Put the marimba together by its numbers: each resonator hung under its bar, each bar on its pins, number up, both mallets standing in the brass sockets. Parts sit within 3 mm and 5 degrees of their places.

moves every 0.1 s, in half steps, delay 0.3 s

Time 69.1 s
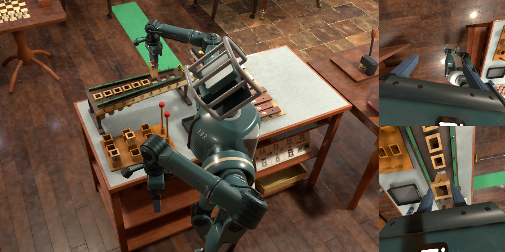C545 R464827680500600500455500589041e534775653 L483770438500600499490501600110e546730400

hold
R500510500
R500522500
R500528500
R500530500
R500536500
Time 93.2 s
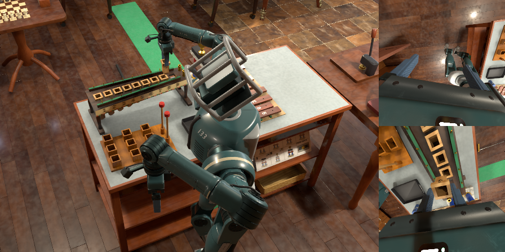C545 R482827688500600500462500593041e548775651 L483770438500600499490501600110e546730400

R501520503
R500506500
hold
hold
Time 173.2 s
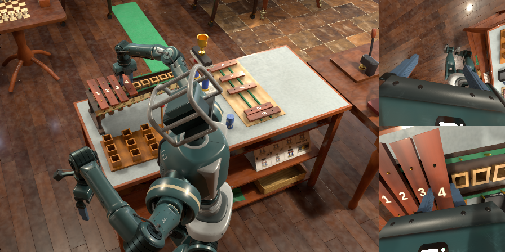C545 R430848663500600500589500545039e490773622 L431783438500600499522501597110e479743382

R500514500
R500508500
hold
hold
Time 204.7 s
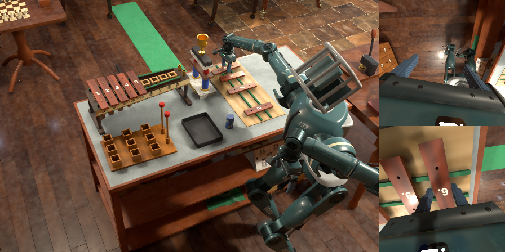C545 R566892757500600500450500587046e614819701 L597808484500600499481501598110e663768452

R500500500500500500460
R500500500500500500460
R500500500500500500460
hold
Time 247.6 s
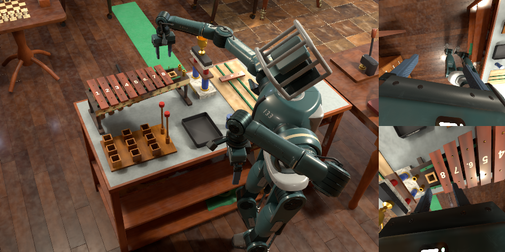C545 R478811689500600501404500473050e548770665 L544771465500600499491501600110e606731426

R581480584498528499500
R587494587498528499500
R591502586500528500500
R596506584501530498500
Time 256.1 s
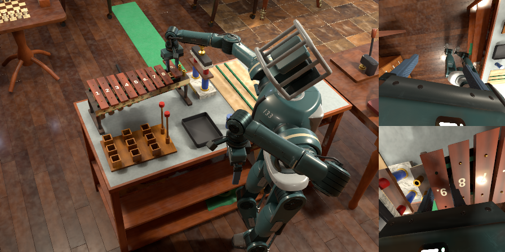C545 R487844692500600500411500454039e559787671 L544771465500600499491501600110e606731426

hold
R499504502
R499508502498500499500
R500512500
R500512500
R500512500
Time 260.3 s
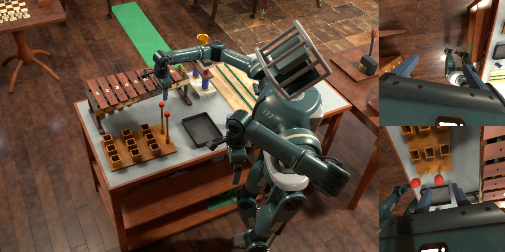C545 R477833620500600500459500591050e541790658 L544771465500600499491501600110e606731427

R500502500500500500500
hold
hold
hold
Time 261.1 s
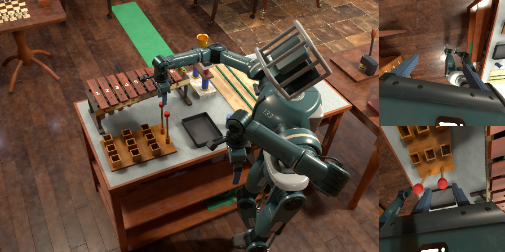C545 R477839620500600500460500592050e541793658 L544770465500600499491501600110e606731427

R499538502
R500530500
R500516500
hold
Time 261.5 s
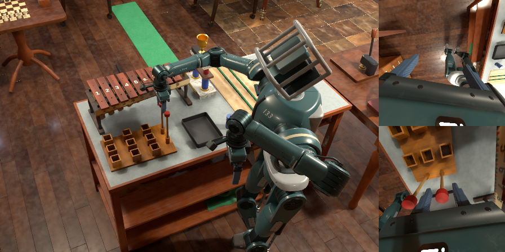C545 R476852620501600500461500592050e542797657 L544771465500600499491501600110e606731427

R500500500
R500500500499500502460
R500500500500500500460
R500500500500500500460
R500500500500500500461
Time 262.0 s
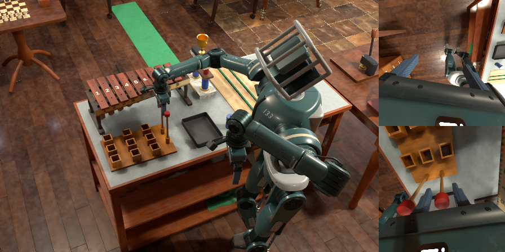C545 R476853620500600500461500592050e542798657 L544771465500600499491501600110e606731427

hold
R500500500
hold
hold
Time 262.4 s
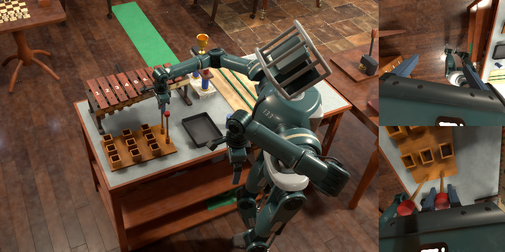C545 R476853620500600500461500592026e542798657 L544771465500600499491501600110e606731427

R500472500
R500440500
R500408500500502500500
R502386501500506500500
R501376503500522500500
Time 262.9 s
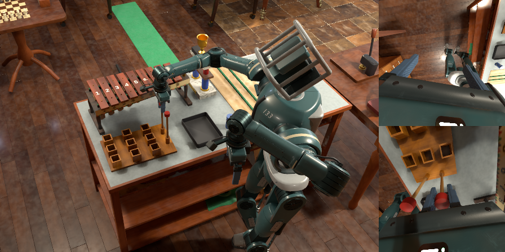C545 R476847620500600500461500592026e542795658 L544771465500600499491501600110e606731427

R500378511500540500500e486444497
R499390525501546498500e496426505
R498402544500546500500e507426509 Le500500500
R495420564500544500500e515436512
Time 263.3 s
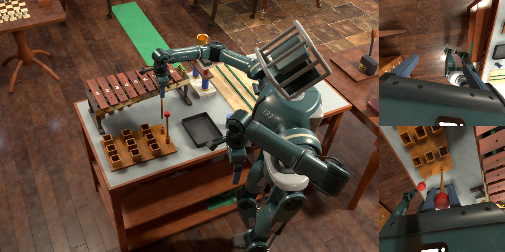C545 R476820621499600500478500597026e540785658 L544770465500600499491501600110e606731426

R494438583498544499500e517450513
R494456600500546500500e520470514
R497468614502548501500
R512478620500550500500
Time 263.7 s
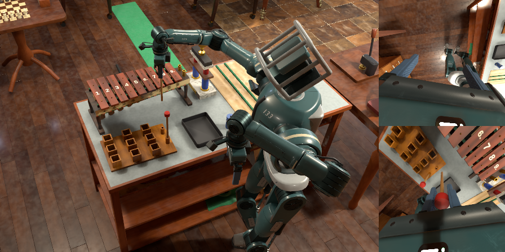C545 R475802635500600500512500599026e542771660 L544771465500600499491501600110e606731427

R527482620500550500500
R548488617502552501500
R563492610502552501500
R577498602500550500500
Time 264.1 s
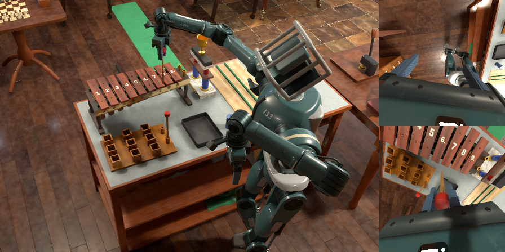C545 R478796661500600499549500587026e548769665 L544771465500600499491501600110e606731427

R582502593500550500500
R575510578501546498500
R561520560501536498500
R534530534500522500500
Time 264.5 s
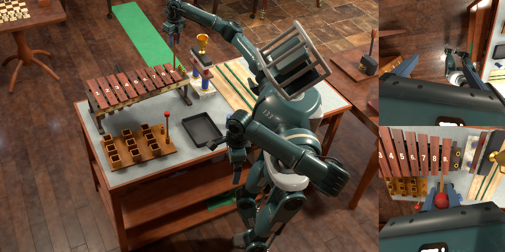C545 R494795684499600500579501561026e563771673 L544771465500600499491501600110e606731427

R510532512500510500500
R501520503
hold
hold
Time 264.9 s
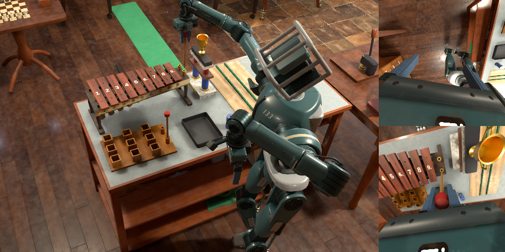C545 R503801693500600500589500545026e571774677 L544770465500600499491501600110e606731427

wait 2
R496508500
R493516502
R495512502
hold
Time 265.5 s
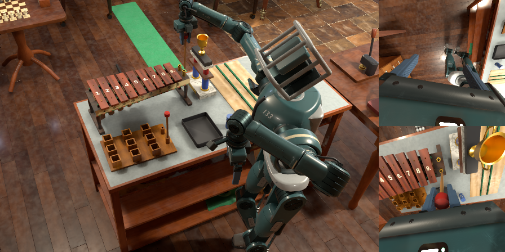C545 R503803693500600500589500545026e572774677 L544771465500600499491501600110e606731427

R500500500
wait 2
R500506500
R499512502
R501512503
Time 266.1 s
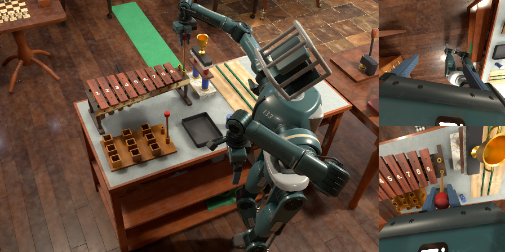C545 R502804693500600500589500545026e571775677 L544771465500600499491501600110e606731427

R502510501
R500510500
R498508499
R500504500
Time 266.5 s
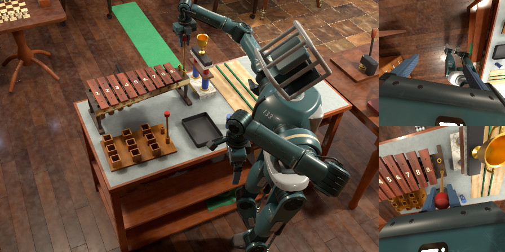C545 R502806693500600500589500545026e572775677 L544771465500600499491501600110e606731427

R500502500
hold
hold
R500510500500500500509
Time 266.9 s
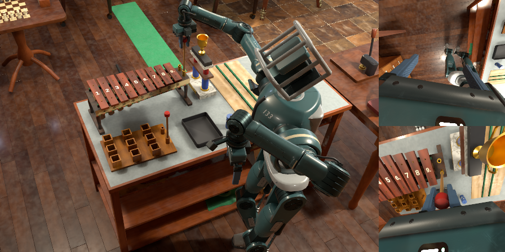C545 R502808693500600500589500545026e573775677 L544771465500600499491501600110e606731427

R499522502
R499526504
R497524503500500500509
R499520502
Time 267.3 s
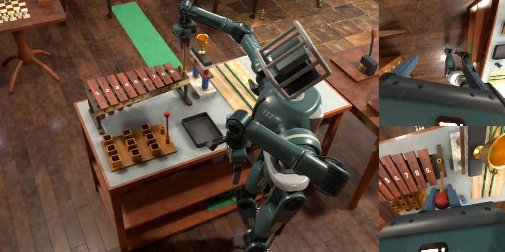C545 R502810694500600500589500545027e573776677 L544771465500600499491501600110e606731427

R500512500
R500506500
hold
hold
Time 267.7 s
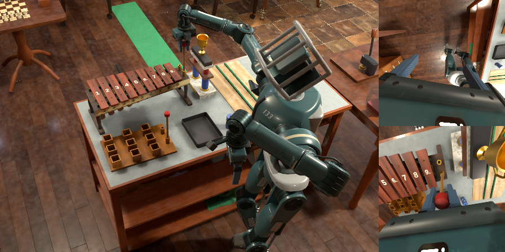C545 R502815694500600500589500545027e574777677 L544771465500600499491501600110e606731427

hold
R500502500500500500523
hold
hold
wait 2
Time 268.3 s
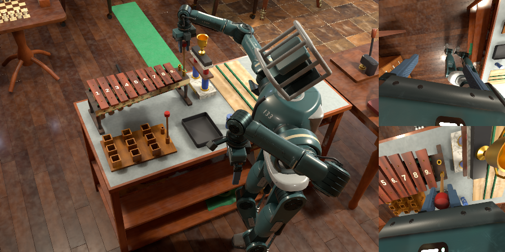C545 R502815694500600500589500545037e574777677 L544771465500600499491501600110e606731427

hold
hold
hold
hold
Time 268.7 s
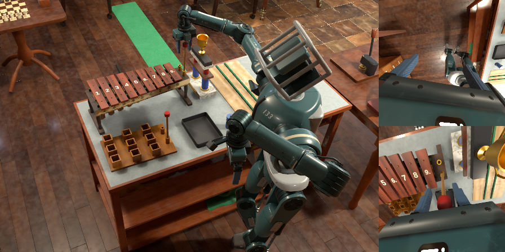C545 R502815694500600500589500545050e574777677 L544771465500600499491501600110e606731427

hold
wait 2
R507498498
R515498495500500500460
R510498495500500500460
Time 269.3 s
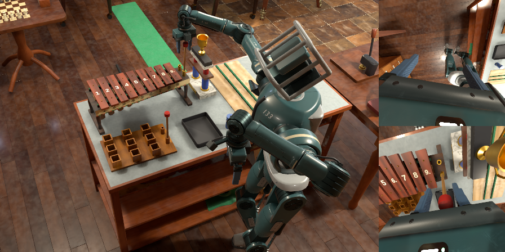C545 R502815694500600500589500545050e574777677 L544771465500600499491501600110e606731427

R503498499500500500460
R500500500500500500465
hold
hold
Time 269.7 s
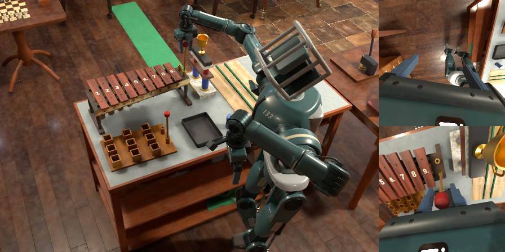C545 R504815693500600500589500545031e576777678 L544770465500600499491501600110e606731427

R500500500
R500494500
R498488499
R493486502500500496500
R490488503500500494500
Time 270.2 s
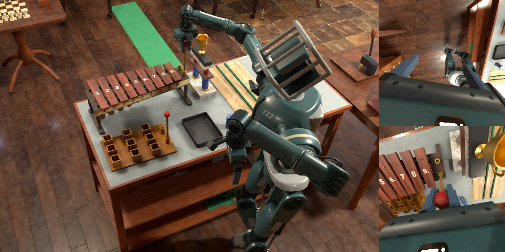C545 R504814693500600500589500545026e576777678 L544771465500600499491501600110e606731427

R493492502
hold
hold
hold
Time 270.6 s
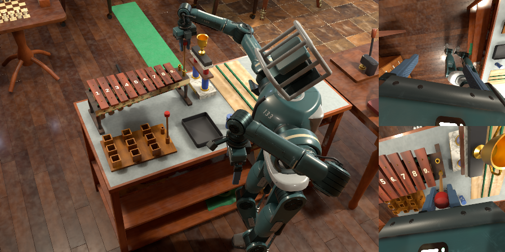C545 R502812694503600500589497545026e572776677 L544771465500600499491501600110e606731427

R497506501500500500509
R497510501
R498510499
R498510499
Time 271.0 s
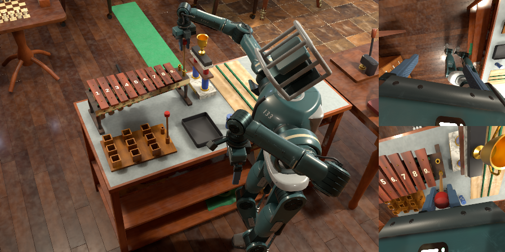C545 R502812694503600500589497545026e572776677 L544771465500600499491501600110e606731427

R498510499
R500510500
hold
R500504500500500500509
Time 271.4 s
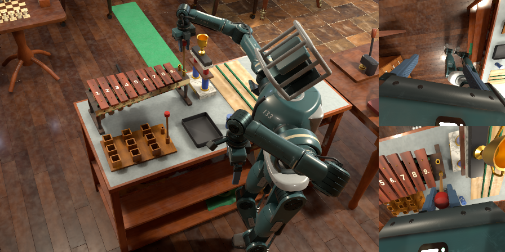C545 R502814694503600500589497545027e572776677 L544771465500600499491501600110e606731427

hold
hold
hold
R500502500500500500523
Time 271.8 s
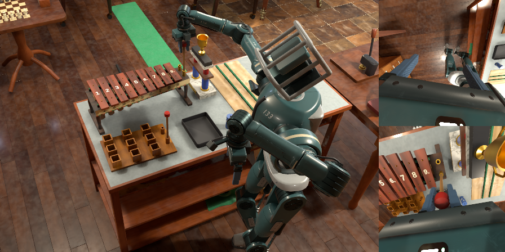C545 R502815694502600500589498545027e572777677 L544771465500600499491501600110e606731427

hold
hold
hold
hold
hold
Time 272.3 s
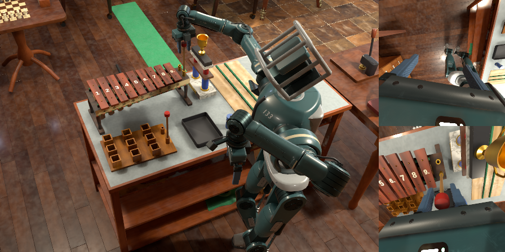C545 R502815694502600500589498545050e572777677 L544771465500600499491501600110e606731427

hold
hold
hold
hold
hold
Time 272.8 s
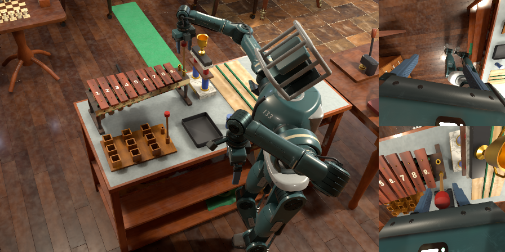C545 R502815694502600500589498545050e572777677 L544771465500600499491501600110e606731427

hold
R501498503
R500498504500500500460
R500498504500500500460
R499500502500500500460
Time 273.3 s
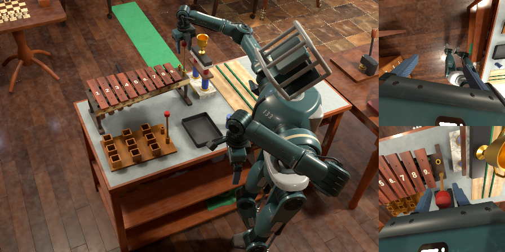C545 R502815694502600500589498545050e572777677 L544771465500600499491501600110e606731427

R500500500500500500460
hold
R500500500
hold
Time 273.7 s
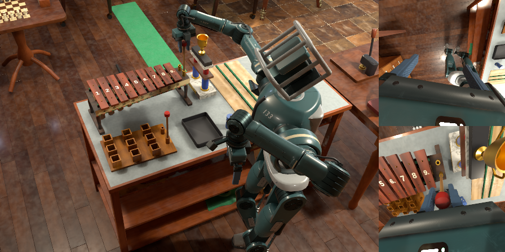C545 R502815694502600500589498545027e572777677 L544771465500600499491501600110e606731427

R500494500
R500488500
R499486497504500501500
R500488496506500500500
R501492498504500501500
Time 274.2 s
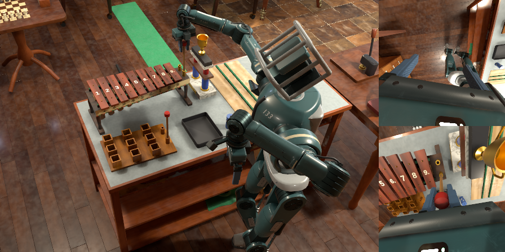C545 R502813694502600501589498545026e572776677 L544771465500600499491501600110e606731427

R500496500
hold
hold
R500504500500500500509
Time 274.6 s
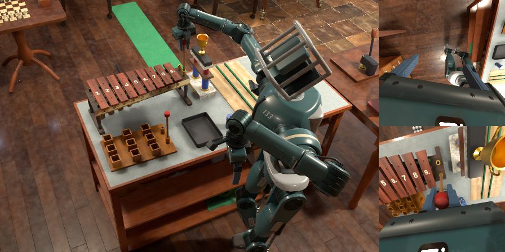C545 R502812694502600503589497545026e572776677 L544771465500600499491501600110e606731427

R500510500
R500512500
R500510500500500500509
R500510500
R500510500
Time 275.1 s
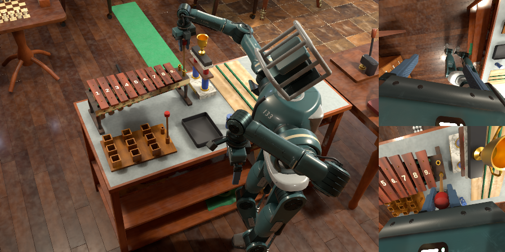C545 R502813694502600503589497545027e573776677 L544771465500600499491501600110e606731427

hold
hold
R500502500
hold
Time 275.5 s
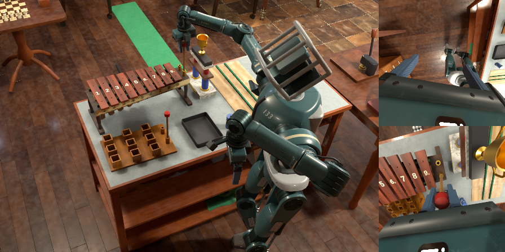C545 R502815694502600503589497545027e573777677 L544771465500600499491501600110e606731427

hold
R500502500500500500523
hold
hold
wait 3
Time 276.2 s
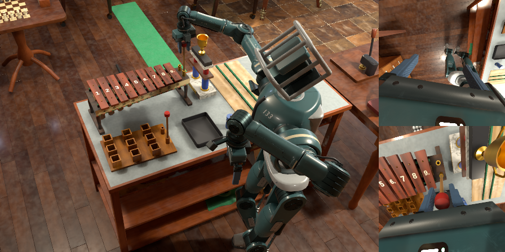C545 R502815694502600503589497545044e573777677 L544771465500600499491501600110e606731427

hold
hold
hold
hold
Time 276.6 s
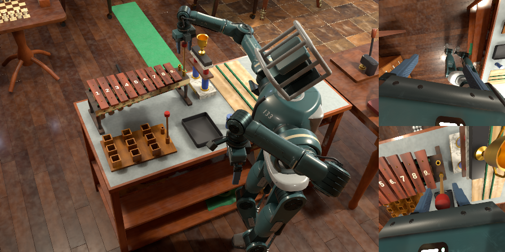C545 R502815694502600503589497545050e573777677 L544771465500600499491501600110e606731427

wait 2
R500472500
R500444500e489484494
R501440498
R501446498
R500450500
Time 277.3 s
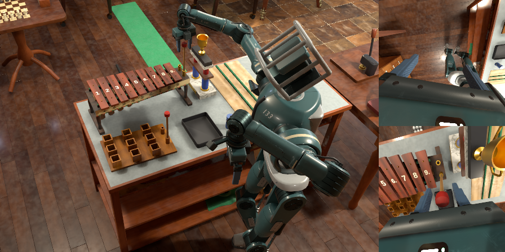C545 R502809694501600503589497545050e572775677 L544770465500600499491501600110e606731427

R500448500
R498448493e486468492
R493450478e497452492
R490462453e502460494
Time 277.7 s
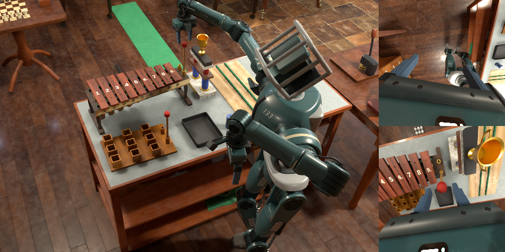C545 R502797694501600503589497545050e568772676 L544771465500600499491501600110e606731427

R485494421500502500500e499486497
R481526399e498504499
R478546389498502499500e492510499
R477556386e484508496
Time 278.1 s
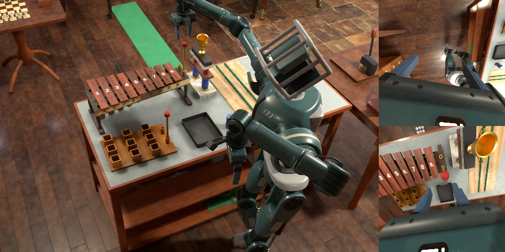C545 R500790683501600503589497545050e568765674 L544771465500600499491501600110e606731426

R476560384497502501500e479502492
R476558384497504501500e471498487
R476558384e462496481
R476560384497502501500
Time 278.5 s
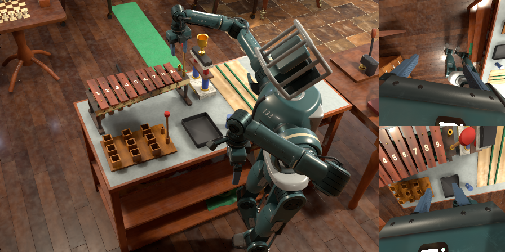C545 R495801658501600503590497543050e565766674 L544771465500600499491501600110e606731426

R476560384
R476560384497502501500
R476558384497502501500
R476560388497502501500
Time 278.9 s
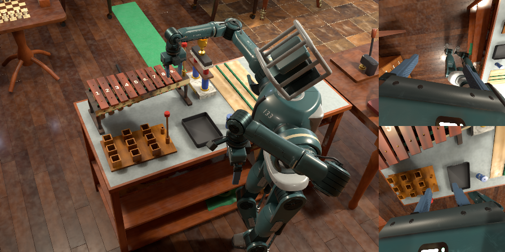C545 R489814633501600502591498542050e554765668 L544770465500600499491501600110e606731427

R479562402497502501500e442504450
R485560428
R493550463
R498536489
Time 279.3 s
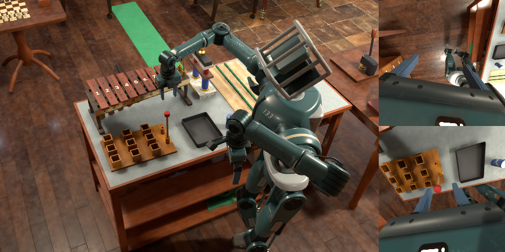C545 R484828609501600501592499540050e540766658 L544770465500600499491501600110e606731427

R498516499
hold
hold
hold
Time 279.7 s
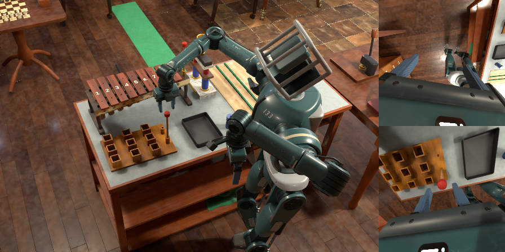C545 R483836604501600500592499540050e537768655 L544770465500600499491501600110e606731427

hold
R502534501499504502500
R502566501
R501566503
R499550502
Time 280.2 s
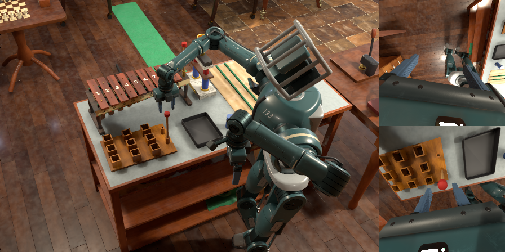C545 R484841604500600500592500539050e537770655 L544771465500600499491501600110e606731426

R500538500499502502500
R501530498
R501518498500500500500
hold
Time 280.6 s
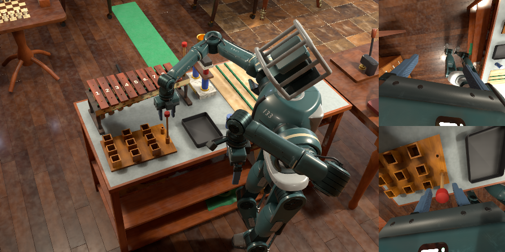C545 R484851604500600500593500538050e536775655 L544771465500600499491501600110e606731426

hold
R500500500500500500460
R500500500500500500460
R500500500500500500460
R500500500500500500460
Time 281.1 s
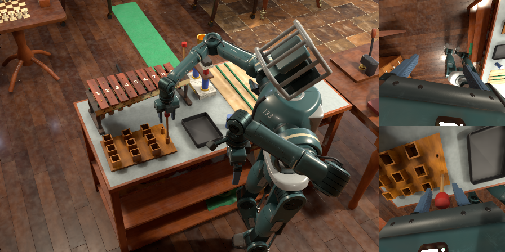C545 R484853604500600500593500538050e536776654 L544771465500600499491501600110e606731426

R500500500500500500467
hold
hold
hold
